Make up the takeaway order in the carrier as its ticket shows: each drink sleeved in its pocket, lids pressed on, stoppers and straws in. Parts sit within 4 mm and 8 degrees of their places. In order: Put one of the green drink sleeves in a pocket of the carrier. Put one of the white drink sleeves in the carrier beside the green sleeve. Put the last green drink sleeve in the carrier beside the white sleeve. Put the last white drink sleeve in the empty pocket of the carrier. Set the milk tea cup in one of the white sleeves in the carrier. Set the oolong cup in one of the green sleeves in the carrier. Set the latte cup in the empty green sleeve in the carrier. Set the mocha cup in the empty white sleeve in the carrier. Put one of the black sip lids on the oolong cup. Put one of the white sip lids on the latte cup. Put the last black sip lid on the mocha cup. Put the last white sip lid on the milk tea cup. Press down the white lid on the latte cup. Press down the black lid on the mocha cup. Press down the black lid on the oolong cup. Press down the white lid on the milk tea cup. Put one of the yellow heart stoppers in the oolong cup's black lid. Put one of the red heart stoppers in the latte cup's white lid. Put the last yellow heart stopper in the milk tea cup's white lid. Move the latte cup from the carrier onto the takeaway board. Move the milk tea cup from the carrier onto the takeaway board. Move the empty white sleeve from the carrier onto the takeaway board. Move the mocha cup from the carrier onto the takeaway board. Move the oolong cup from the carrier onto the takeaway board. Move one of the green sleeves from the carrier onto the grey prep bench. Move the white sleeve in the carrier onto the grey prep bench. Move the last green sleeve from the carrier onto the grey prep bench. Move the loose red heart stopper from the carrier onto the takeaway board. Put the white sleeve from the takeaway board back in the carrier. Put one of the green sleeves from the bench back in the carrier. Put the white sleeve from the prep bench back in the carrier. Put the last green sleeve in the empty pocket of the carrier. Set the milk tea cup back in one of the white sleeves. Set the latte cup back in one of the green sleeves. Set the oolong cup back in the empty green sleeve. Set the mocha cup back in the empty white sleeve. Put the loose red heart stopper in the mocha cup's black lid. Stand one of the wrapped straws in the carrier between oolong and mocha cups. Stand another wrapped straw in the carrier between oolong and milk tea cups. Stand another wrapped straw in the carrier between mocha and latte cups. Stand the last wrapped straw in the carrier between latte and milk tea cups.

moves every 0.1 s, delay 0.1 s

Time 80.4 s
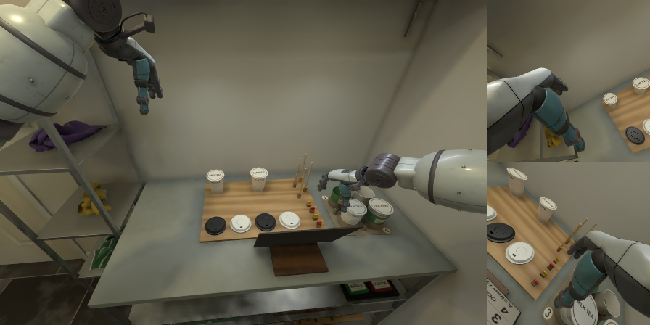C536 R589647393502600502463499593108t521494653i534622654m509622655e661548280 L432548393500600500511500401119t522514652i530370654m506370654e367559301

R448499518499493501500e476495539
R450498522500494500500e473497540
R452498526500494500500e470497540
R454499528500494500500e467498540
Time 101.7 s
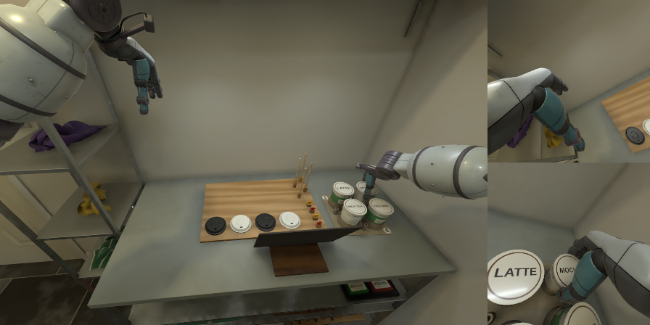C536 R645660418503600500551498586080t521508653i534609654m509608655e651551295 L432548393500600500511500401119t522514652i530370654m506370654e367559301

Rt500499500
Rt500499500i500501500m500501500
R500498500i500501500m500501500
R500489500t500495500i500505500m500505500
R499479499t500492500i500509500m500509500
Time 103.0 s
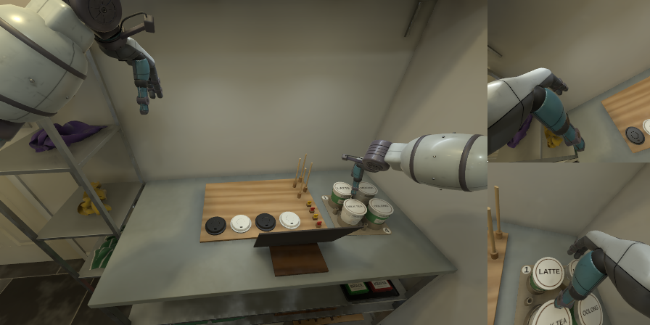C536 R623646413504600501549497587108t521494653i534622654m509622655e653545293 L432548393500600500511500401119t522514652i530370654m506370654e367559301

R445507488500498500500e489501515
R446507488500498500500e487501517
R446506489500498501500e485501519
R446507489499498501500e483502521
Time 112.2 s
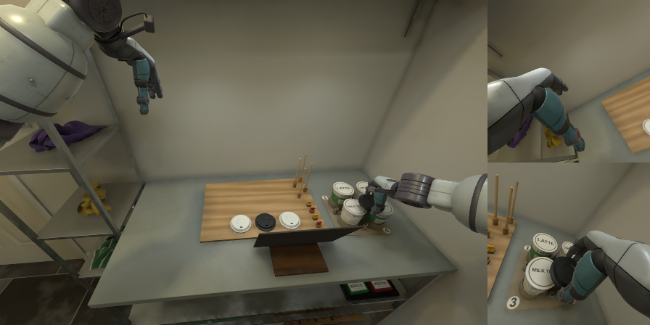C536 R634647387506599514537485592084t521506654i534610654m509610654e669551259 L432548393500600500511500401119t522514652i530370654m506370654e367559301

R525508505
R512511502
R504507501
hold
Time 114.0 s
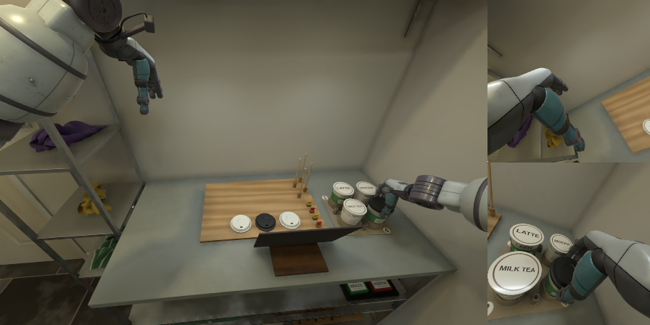C536 R646655390501599513539488591084t521506654i534610654m509610654e668551262 L432548393500600500511500401119t522514652i530370654m506370654e368559301

R501506500
hold
R501506499498500501500
Rt501504500i499497501m500498501
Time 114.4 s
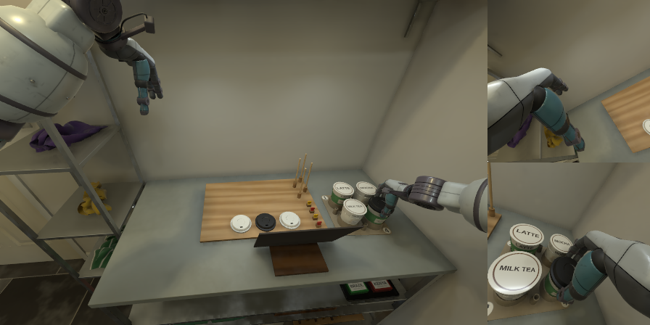C536 R646655390502599513539487591084t521506654i534610654m509611654e668551262 L432548393500600500511500401119t522514652i530370654m506370654e367559301

R501506499t500501500i500499500m500499500
R501507500t500499500i500501500m500501500
hold
Rt500499500m500501500
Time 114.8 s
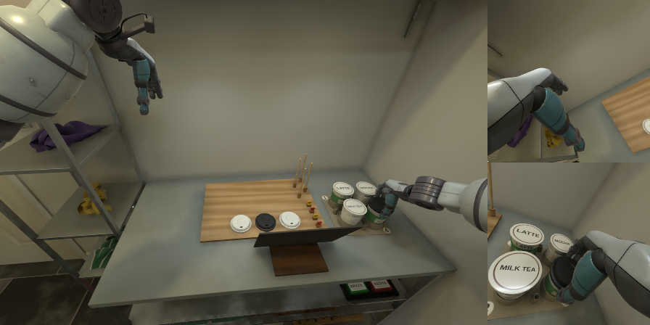C536 R646655390501599513539488591087t521504653i534611654m509612653e668551262 L432548393500600500511500401119t522514652i530370654m506370654e368559301

Ri500501500
Rt500498500i500503500m500502500
Rt500494500i500508500m500506501
R500500499t500489500i499509500m500511501
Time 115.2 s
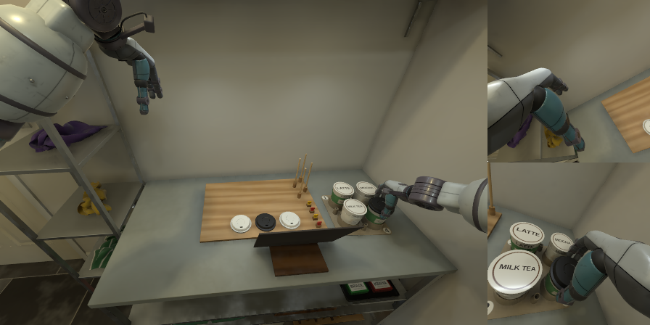C536 R646656390501599512539489591091t521502653i534614654m509614653e668551262 L432548393500600500511500401119t522514652i530370654m506370654e367559301

R500490499t500493500i499508500m500508501
R499480500i500503500m500503500
R494477500i500499501
R486480499499501500500
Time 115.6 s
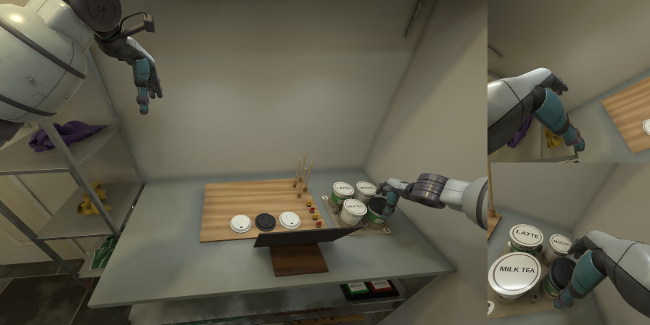C536 R646652389501599512539489591110t521493653i534624654m509623654e668550260 L432547393500600500511500401119t522514652i530370654m506370654e367559301

R472489499499502500500
R459498499499502500500
R450505499499502500500
R447507499499503500500e490498529
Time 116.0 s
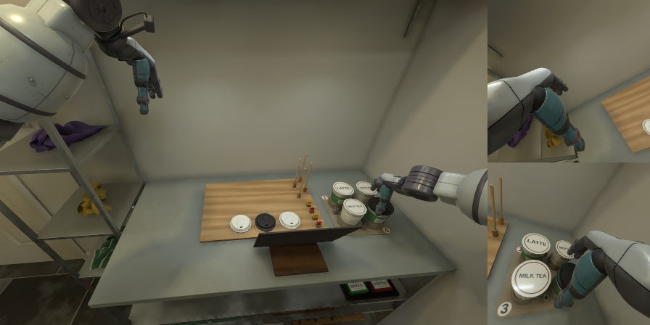C536 R635647389501599511541490590108t521494653i534622655m509623654e668550262 L432547393500600500511500401119t522514652i530370654m506370654e367559301

R446508498499503499500e487498534
R447507498499503499500e486499534
R447508498499502500500e484501535
R447507498499502500500e482502536
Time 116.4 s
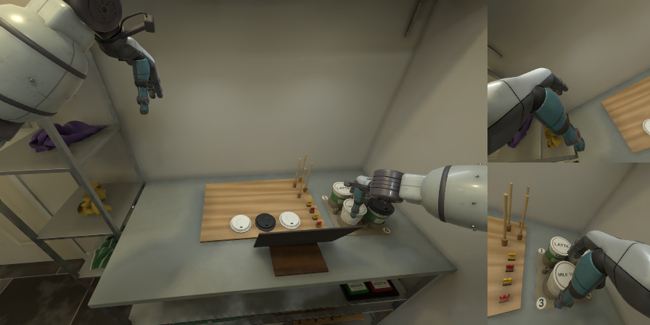C536 R612650388502599510546490588108t521494653i534622655m509623654e663550275 L432548393500600500511500401119t522514652i530370654m506370654e367559301

R447507498498503500500e479502538
R446507498498503500500e476503540
R446508498499503500500e474504540
R447508498499502500500e472506539
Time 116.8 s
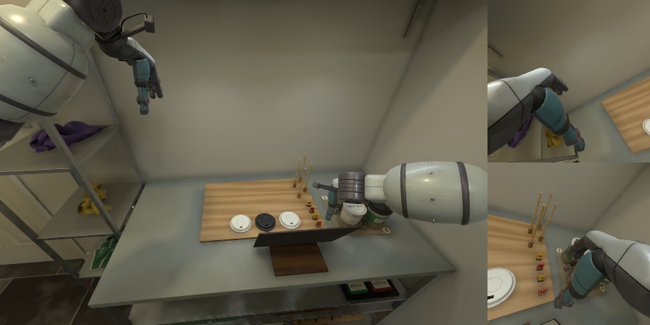C536 R588653388502600508549492587108t521494653i534622655m509623654e654551292 L432547393499600500511500401119t522514652i530370654m506370654e367559301

R447506499499502500500e469506538
R447507498499503500500e466507538
R447508498499503500500e463508538
R447508498499502500500e461509536
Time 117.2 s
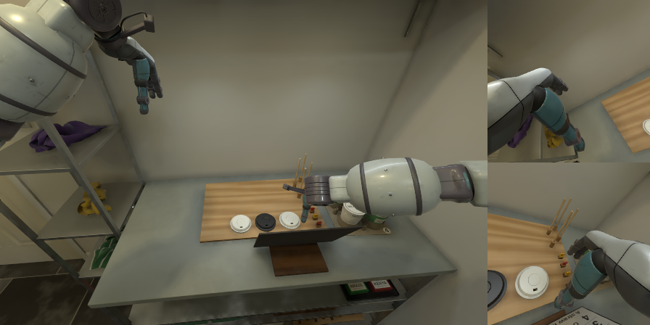C536 R564656387502600507553493584108t521494653i534622655m509623654e640553308 L432547393500600500511500401119t522514652i530370654m506370654e367559301

R446507499499502500500e460510534
R446506499499503500500e457510532
R447508498499503500500e455512530
R447507498499502500500e455511527
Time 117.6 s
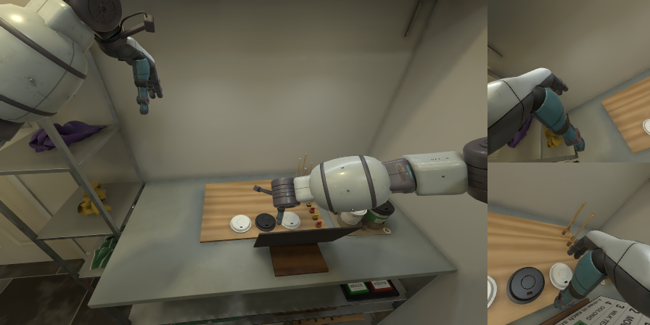C536 R541659385502600506557494582108t521494653i534622655m509623654e623558323 L432548393500600500511500401119t522514652i530370654m506370654e367559301

R447507498499502500500e453512525
R447507498499503500500e452513523
R447507499500503500500e451514520
R447508499500502500500e451514517
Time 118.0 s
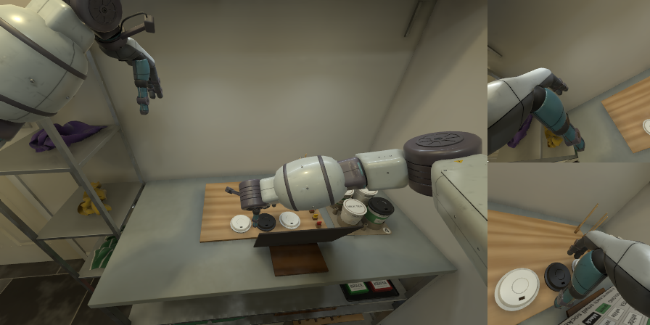C536 R518662384502600504560495580108t521494653i534622655m509623654e602563334 L432548393499600500511500401119t522514652i530370654m506370654e367559301

R453510498499502500500e455514513
R462513498e462514508
R476514499500501500500
R489512500
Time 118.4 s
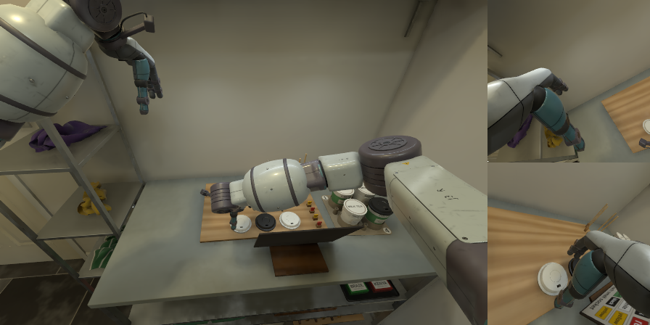C536 R497667383503600503563496578108t521494653i534622655m509623654e583569340 L432548393500600500511500401119t522514652i530370654m506370654e368559301

R498508500
hold
R500500500
hold
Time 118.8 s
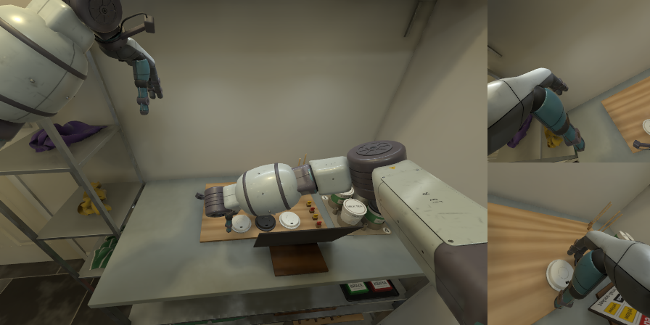C536 R494670384503600503563496578108t521494653i534622655m509623654e579572341 L432548393500600500511500401119t522514652i530370654m506370654e367559301

hold
hold
hold
Re495489504
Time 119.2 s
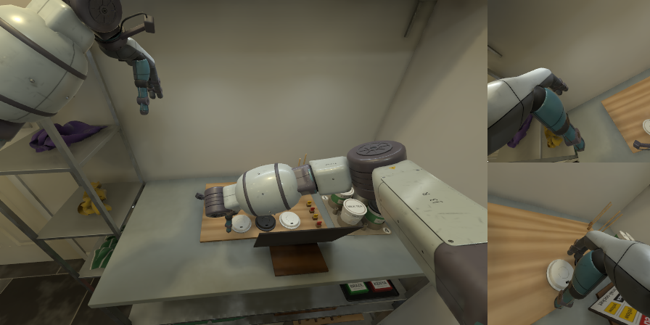C536 R494670384503600503563496578108t521494653i534622655m509623654e579572341 L432548393500600500511500401119t522514652i530370654m506370654e367559301

Re491478506
R500499500e488474507
Re487474506
Re490482504
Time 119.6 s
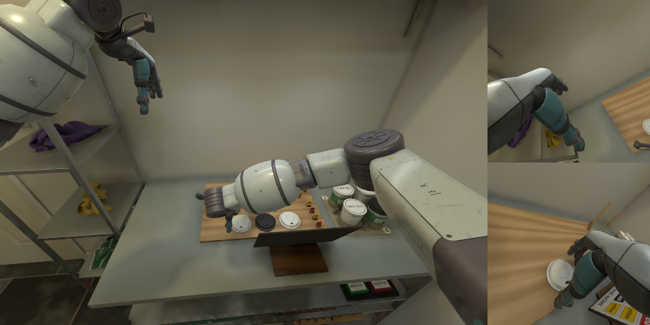C536 R494670384502600504563496578108t521494653i534622655m509623654e576564342 L432547393500600500511500401119t522514652i530370654m506370654e367559301

hold
hold
R501502500
R500510500500501500500
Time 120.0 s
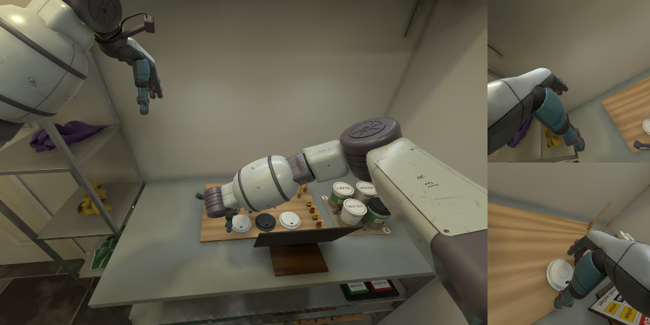C536 R494670384503600503563496578108t521494653i534622655m509623654e574560344 L432548393500600500511500401119t522514652i530370654m506370654e367559301

R499519499
R497520496500501500500e491512500
R495514494
R492506491501500499500
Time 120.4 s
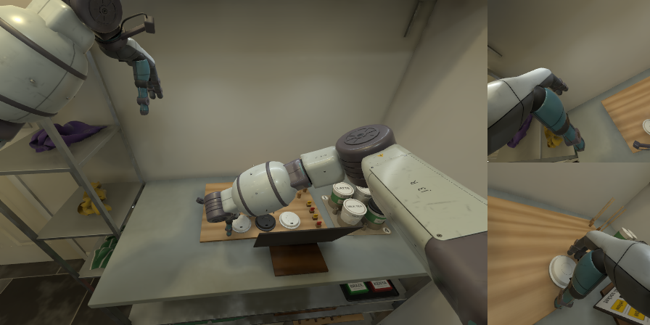C536 R494677383503600503564496577108t521494653i534622655m509623654e571564343 L432548393500600500511500401119t522514652i530370654m506370654e367559301

R491502488501500499500
R489500487
R490501488501500499500
R490503489502500498500
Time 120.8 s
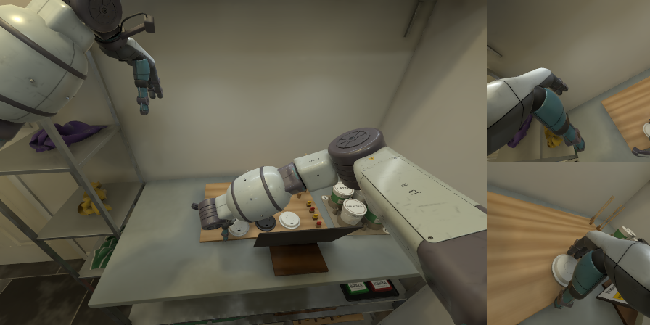C536 R490678379503600504564495577108t521494653i534622655m509623654e568566344 L432548393500600500511500401119t522514652i530370654m506370654e367559301

R491504489504500497500e483503502
R491504490505500496500
R492503491504500496500
R495502495503500498500
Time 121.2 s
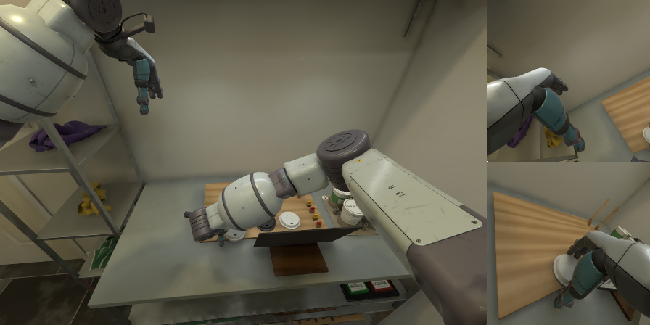C536 R486680373508599509564488576108t521494653i534622655m509623654e561568344 L432548393500600500511500401119t522514652i530370654m506370654e367559301

R499501499501500499500
hold
hold
R500500500
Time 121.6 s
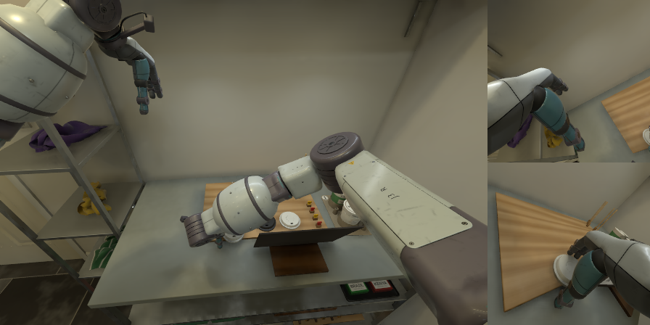C536 R485680372510599512563485576108t521494653i534622655m509623654e558569344 L432547393500600500511500401119t522514652i530370654m506370654e367559301

hold
Rt500503500i500498500m500496500
Rt500506500i500494500m500493500
Rt500509500i500491500m500490500
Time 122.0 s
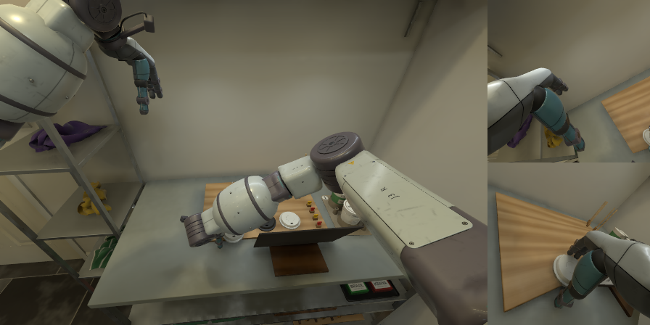C536 R485680372510599512563485576105t521495653i534620655m509620654e558569344 L432548393500600500511500401119t522514652i530370654m506370654e367559301

Rt500510500i500490500m500489501
Rt500511500i500490500m500489501
Rt500509500i500492500m500495500
Rt501500500i500502500m500500499
Rt500503500i500501500m500499499
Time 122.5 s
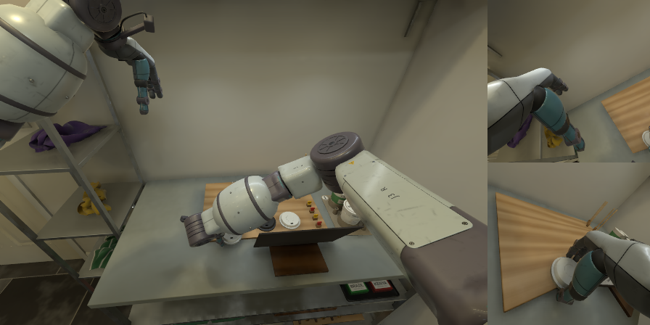C536 R485680372510599512563485576084t521505653i534609655m509610655e558569344 L432547393500600500511500401119t522514652i530370654m506370654e367559301

hold
Rt500505500i500498500m500497500
R500498500m500496500
R500495500
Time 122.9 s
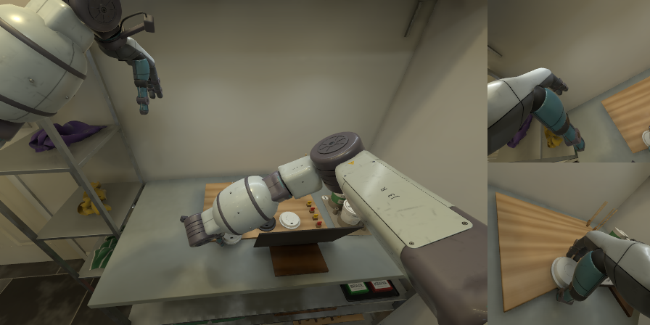C536 R485680372510599512563485576085t521505653i534611655m509610654e558569344 L432548393500600500511500401119t522514652i530370654m506370654e367559301

R501491500i500498500
R503489501
R513487504e512487501
R527485509e524483500
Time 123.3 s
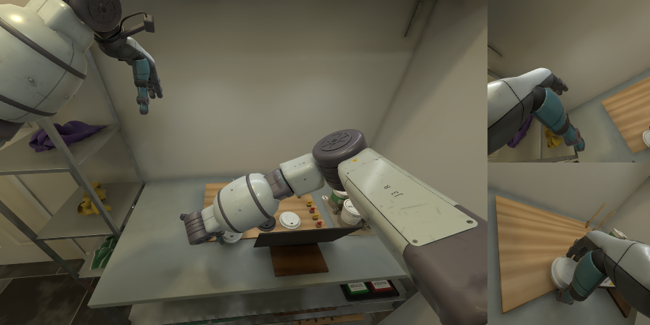C536 R485677372510599512563485576085t521505653i534610655m509610654e560567344 L432547393500600500511500401119t522514652i530370654m506370654e367559301

R539485513500501500500e536482498
R548488515e542483496
R552489516e545483494
R552488517500501500500e545483492
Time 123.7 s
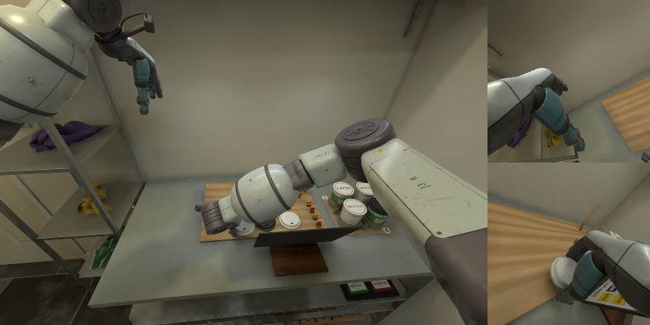C536 R501671378510599512564485575085t521505653i534610655m509610654e574560344 L432548393500600500511500401119t522514652i530370654m506370654e367559301

R551489517
R551490517499501500500e551498483
R552489517e550500481
R553489517500501499500e544493481
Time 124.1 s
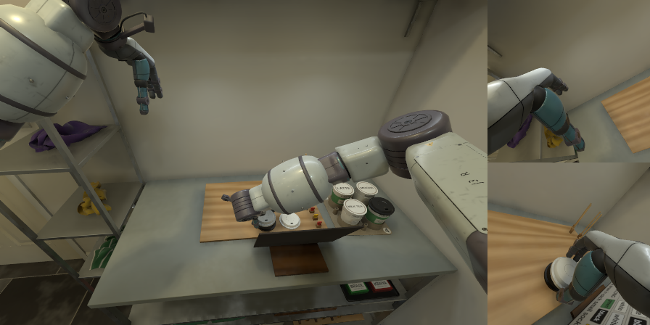C536 R524666385510599511565485575085t521505653i534610655m509610654e595555338 L432548393500600500511500401119t522514652i530370654m506370654e367559301

R552490517501501500500e539488482
R551488518501501500500e537486481
R551490516500501500500
R551489517e540502474
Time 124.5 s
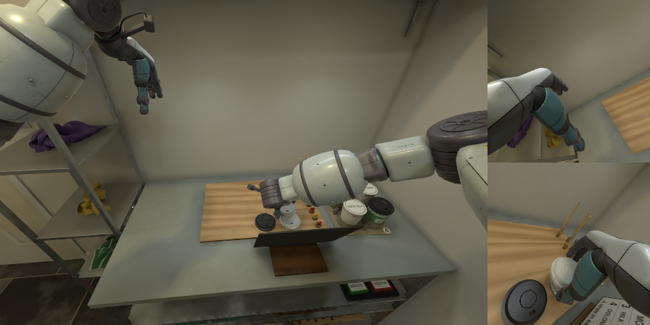C536 R546661393510599511566485574085t521505653i534610655m509610654e613550330 L432548393500600500511500401119t522514652i530370654m506370654e367559301

R552489517500501500500
R553490516
R552488518501501500500e527493477
R551490517e524492479
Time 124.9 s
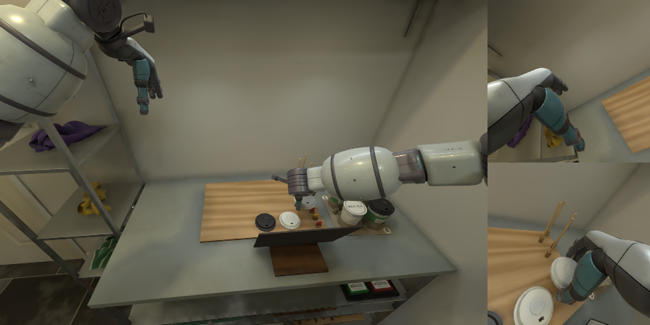C536 R569656400511599511567485573085t521505653i534610655m509610654e629550319 L432547393500600500511500401119t522514652i530370654m506370654e367559301

R551489517e522493480
R551490516500501500500e521495480
R552488518e518495481
R552489518501501500500e516496482
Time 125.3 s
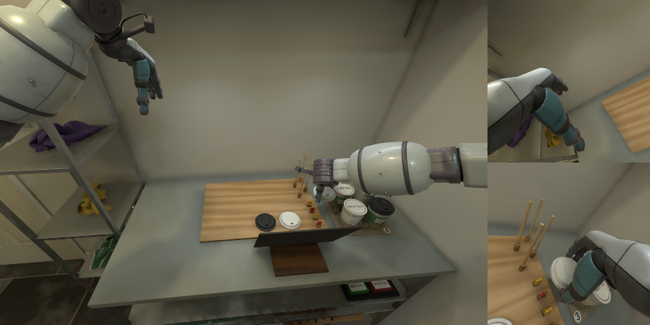C536 R592652408511599510567485572085t521505653i534610655m509610654e640546309 L432548393500600500511500401119t522514652i530370654m506370654e367559301

R548493515e513498485
R542497513500501499500e509500489
R530502511e505502494
R517508506e501504499
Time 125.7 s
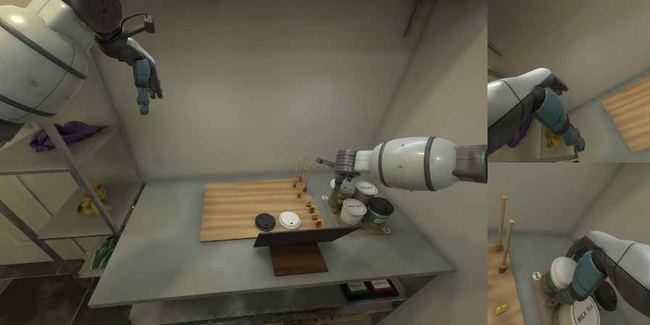C536 R613649415511599510568485572085t521505653i534610655m509610654e645546304 L432548393500600500511500401119t522514652i530370654m506370654e367559301

R507510502e500504501
R502503502501500500500
hold
hold
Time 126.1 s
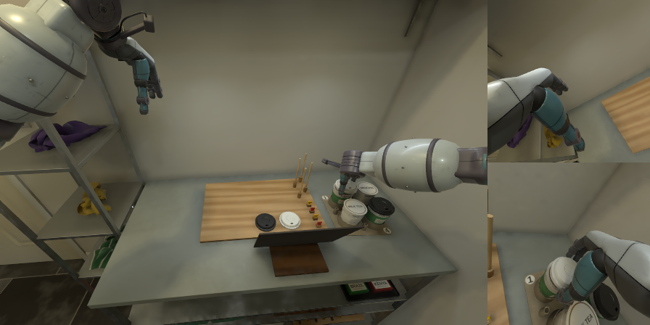C536 R618651416511599510568485571085t521505653i534610655m509610654e646547303 L432548393500600500511500401119t522514652i530370654m506370654e367559301

R500500499
hold
hold
hold
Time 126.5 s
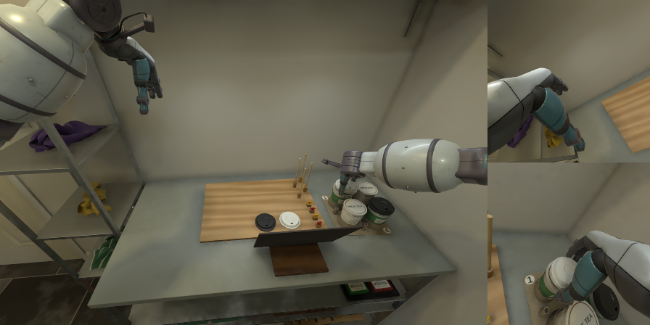C536 R618651416511599511568484571085t521505653i534610655m509610654e646547303 L432547393500600500511500401119t522514652i530370654m506370654e367559301

hold
R498502501
R497504502
R496505502501500500500
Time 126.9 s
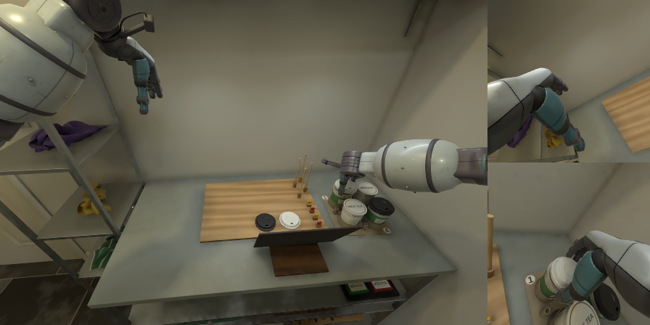C536 R617651417511599511568484571085t521505653i534610655m509610654e645547303 L432547393500600500511500401119t522514652i530370654m506370654e367559301

R497504502
R498504501
R499505500
R500506500
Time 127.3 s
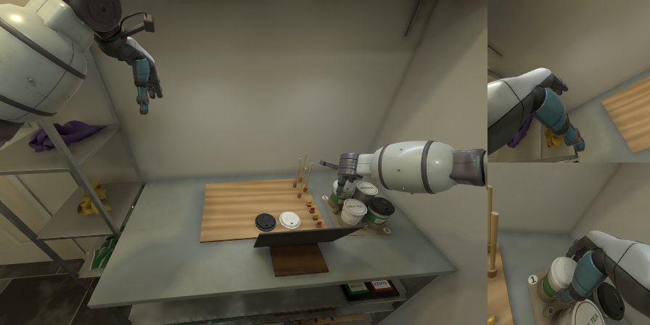C536 R617653417511599512568484571085t521505653i534610655m509610654e644548304 L432547393500600500511500401119t522514652i530370654m506370654e367559301

R500505500
hold
hold
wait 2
R500503500t500514500i499494500m501493499
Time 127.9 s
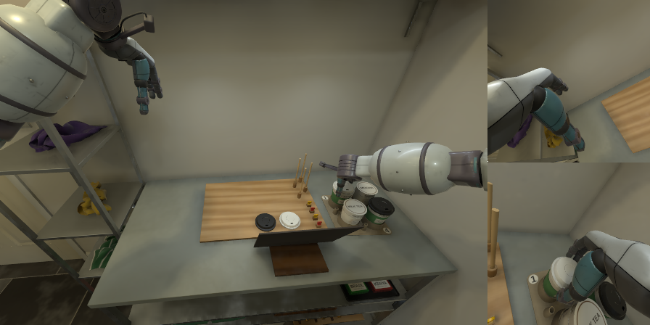C536 R617655417512599512568483571084t521505653i534610655m509610654e644549305 L432548393500600500511500401119t522514652i530370654m506370654e367559301

Rt500527499i499488500m501486499
R500503500t501540496i498481499m500480497
hold
Rt502540495i498480499m500479497
Rt503540495
hold
R500502500
R500494500
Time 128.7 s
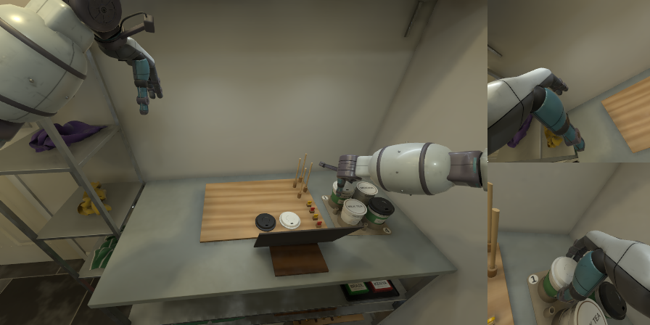C536 R617655418512599512568483571082t521507653i534609655m509609654e644549305 L432547393500600500511500401119t522514652i530370654m506370654e367559301

R500485500e503491496
R496478499500499501500
R490479496499496500500
R478491492498492500500
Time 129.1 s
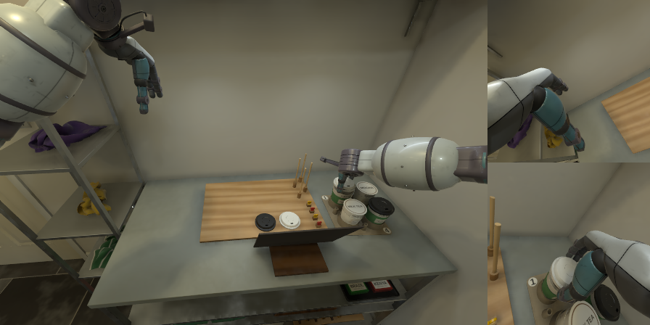C536 R615648417511599512567484572081t521507653i534609655m509609654e645546303 L432547393500600500511500401119t522514652i530370654m506370654e367559301

R466500490498488501500e501497499
R457507488498485501500e499498501
R453510487498483501500e499506501
R452512485497483501500e500512500
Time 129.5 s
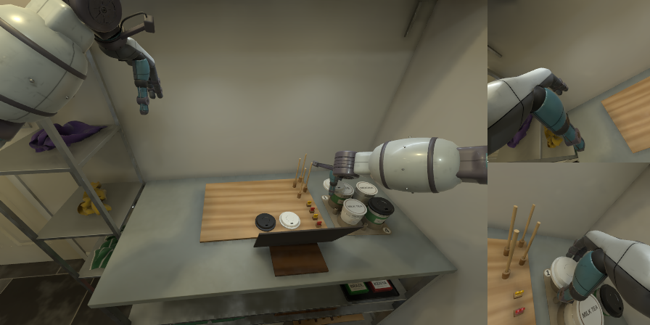C536 R599648412508599511552486584081t521507653i534609655m509609654e646545303 L432548393500600500511500401119t522514652i530370654m506370654e367559301

R453512484497482501500e498510503
R453512485498482501500e495505506
R453512486498483502500e493503508
R452512486497483502500e491503510
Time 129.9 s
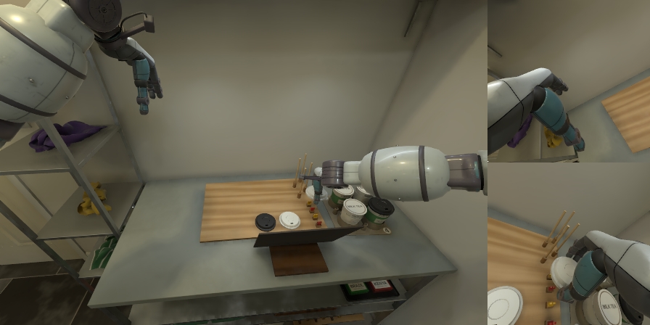C536 R578653406505599509528489595081t521507653i534609655m509609654e644548304 L432547393500600500511500401119t522514652i530370654m506370654e367559301

R452513485497483501500e489503512
R452512486498483501500e488503513
R453511486498483501500e486503514
R453513485497482501500e485503515
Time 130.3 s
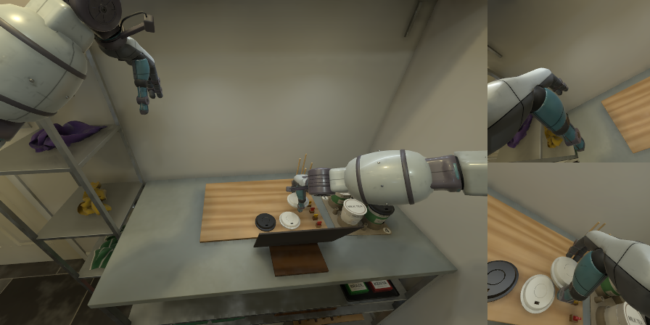C536 R557659399502600507503493600081t521507653i534609655m509609654e639550310 L432547393500600500511500401119t522514652i530370654m506370654e367559301

R454513486497483502500t504540495e483503516
R460515488498486502500e483505515
R468516491499488501500
R481515495499492501500
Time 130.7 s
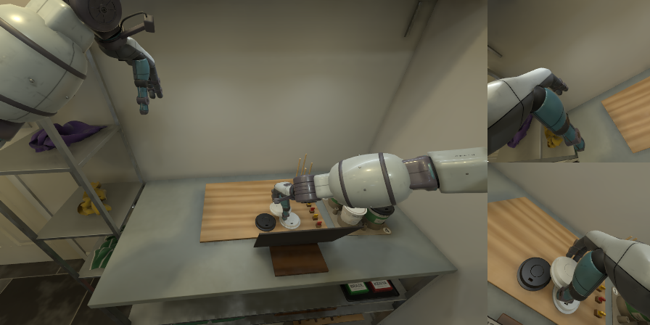C536 R538665393500600504479496598081t522507653i534609655m509609654e632551317 L432547393500600500511500401119t522514652i530370654m506370654e367559301

R491513497499497501500
R498508499
hold
R501500500
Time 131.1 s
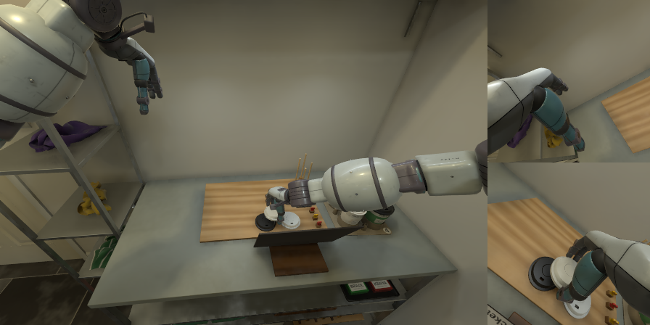C536 R534669392499600503474497597081t522507653i534609655m509609654e629554319 L432548393500600500511500401119t522514652i530370654m506370654e367559301

hold
hold
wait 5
R500500501
hold
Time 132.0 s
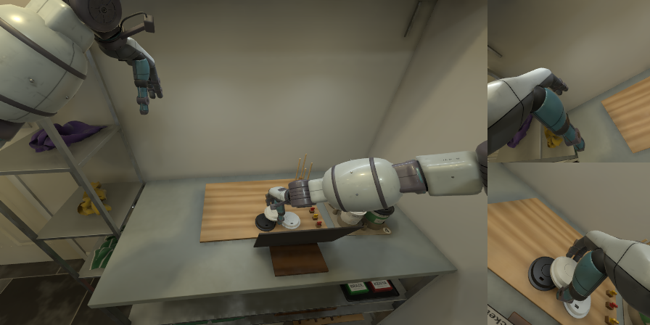C536 R534669392499600503475497597081t522507653i534609655m509609654e629554319 L432548393500600500511500401119t522514652i530370654m506370654e367559301

hold
hold
R501495500t502533497i498484500m500482498
R503489500t501526498i499487500m500486498
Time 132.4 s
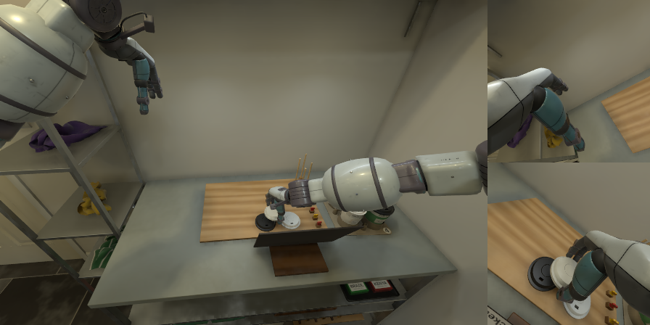C536 R534669393499600503475497597081t522507653i534609655m509609654e629554319 L432548393500600500511500401119t522514652i530370654m506370654e367559301

R511484503500504500500t501519499i499491500m500489499
R521482506501508500500t501515500i499492500m500491499e510489491
R534484510501512499500t501513500i499494500m500492499e515491487
R545486513502516499500t500511500m500493499e518495484
